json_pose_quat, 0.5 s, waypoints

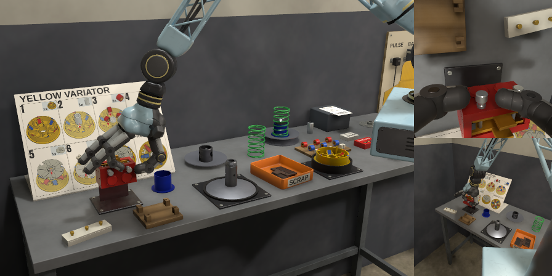R 730 344 111, 21 25 -95, 54 77 32, 27, tips 0 -26 157, 30 110 168, 0 24 160, -30 110 168. Camera 69 1185 568, 44 -84 -33, -89 -46 0
{"arm": {"position": [0.730, 0.344, 0.111], "rotation": [0.065, 0.299, 0.940, 0.152], "gripper": 0.027, "thumb": [0.000, -0.026, 0.157], "index": [0.030, 0.110, 0.168], "middle": [0.000, 0.024, 0.160], "ring": [-0.030, 0.110, 0.168]}}

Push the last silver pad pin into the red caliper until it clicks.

{"arm": {"position": [0.713, 0.357, 0.116], "rotation": [0.062, 0.300, 0.940, 0.149], "gripper": 0.029, "thumb": [0.000, -0.029, 0.158], "index": [0.030, 0.124, 0.157], "middle": [0.000, 0.027, 0.160], "ring": [-0.030, 0.123, 0.158]}}
